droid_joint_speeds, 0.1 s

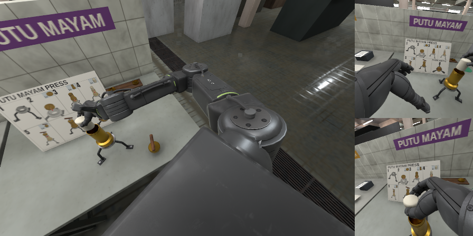R joints 69 39 -79 125 22 -66 131, 517 6 271, 27 74 -62, 94 -34 0, 30, tips 12 18 104, 20 60 105, 5 60 106, -9 36 47, -18 35 43. L joints 21 101 -34 126 109 -19 38, 442 272 281, 6 -71 -71, -100 -9 1, 81, tips 13 10 103, 18 -89 104, 3 -90 105, -11 -90 102, -24 -88 86. Torso joints 791. Base. Camera 102 -52 630, 38 -42 -82, -74 -68 0

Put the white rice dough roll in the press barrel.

[-0.18, 0.00, -0.07, -0.06, -0.24, 0.11, 0.04, 0.80, 0.001, -0.011, 0.000, 0.000, 0.011, 0.000, 0.000, 0.000, 0.000, 0.000, 0.000, 0.010, 0.000, 0.000, 0.010, 0.00, 0.00, 0.00, 0.00, 0.00, 0.00, 0.00, 0.00, 0.000, 0.000, 0.000, 0.000, 0.000, 0.000, 0.000, 0.000, 0.000, 0.000, 0.000, 0.000, 0.000, 0.000, 0.000, 0.000, 0.000, 0.000, 0.00]
